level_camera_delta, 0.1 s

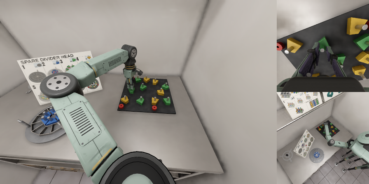R -52 435 535, 0 100 0, 40 0 92, 21. Base. Camera 508, 0 68 73, 100 0 0

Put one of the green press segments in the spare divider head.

R500512500 B500500500
